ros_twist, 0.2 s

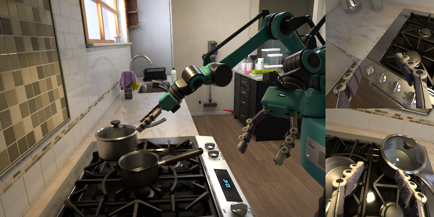R 824 59 204, 75 -6 -66, -9 -100 0, 72. L 533 438 256, 57 51 -64, 67 -75 0, 71. Camera 737 919 497, 1 -96 -27, -100 1 -6

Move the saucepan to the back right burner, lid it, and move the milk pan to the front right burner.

right_twist: {linear: {x: -0.168, y: 0.162, z: -0.044}, angular: {x: 0.00, y: 0.04, z: 0.11}}
right_gripper: {position: 0.072}
left_twist: {linear: {x: 0.000, y: 0.000, z: 0.000}, angular: {x: 0.00, y: 0.00, z: 0.00}}
left_gripper: {position: 0.071}
